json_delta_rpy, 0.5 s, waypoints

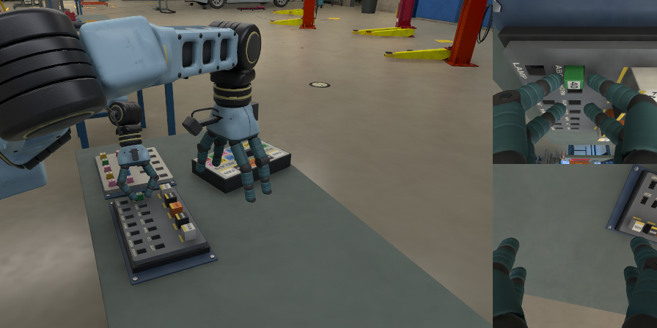R 332 -397 274, 0 0 -100, 0 100 0, 112, tips 19 -66 131, 19 66 131, -19 66 131, -19 -66 131. L 353 4 42, -14 -42 -90, 95 -31 0, 24, tips 19 20 130, 19 -20 131, -19 -18 130, -19 18 130. Base. Camera -57 -840 599, 61 64 -46, 73 -68 2

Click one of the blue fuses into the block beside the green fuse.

{"right": {"position": {"x": 0.1, "y": 0.0, "z": -0.1}, "rotation": {"roll": -0.1, "pitch": -0.1, "yaw": 0.0}}, "left": {"position": {"x": 14.6, "y": 48.8, "z": 34.2}, "grip": 0.24, "thumb": {"thumb_x": 0.0, "thumb_y": 1.7, "thumb_z": 0.7}, "index": {"index_x": 0.0, "index_y": -0.5, "index_z": 0.1}, "middle": {"middle_x": 0.0, "middle_y": -3.6, "middle_z": 1.1}, "ring": {"ring_x": 0.0, "ring_y": 2.9, "ring_z": 1.3}}, "base": {"forward": 0.1, "left": -0.2, "turn_left": 0.0}}
